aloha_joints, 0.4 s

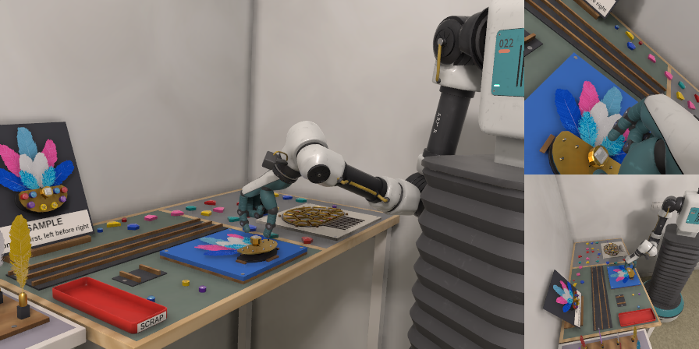R joints -2 9 116 -23 -92 55, 378 -352 74, 0 0 -100, 53 -85 0, 23, tips 15 21 124, 15 73 125, 7 44 74, -10 40 66, -21 39 60. Torso joints 388. Base. Camera 787 662 391, -37 -91 -18, -93 37 4
[-0.037, 0.155, 2.019, -0.394, -1.613, 0.956, 0.24, 0.015, 0.021, 0.124, 0.015, 0.073, 0.125, 0.007, 0.044, 0.074, -0.010, 0.040, 0.066, -0.021, 0.039, 0.060, 0.388, 0.000, 0.000, 0.000]

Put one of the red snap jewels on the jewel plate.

[-0.029, 0.158, 2.030, -0.392, -1.630, 0.949, 0.31, 0.015, 0.014, 0.125, 0.015, 0.081, 0.127, 0.007, 0.043, 0.074, -0.010, 0.039, 0.065, -0.021, 0.039, 0.060, 0.388, 0.000, 0.000, 0.000]
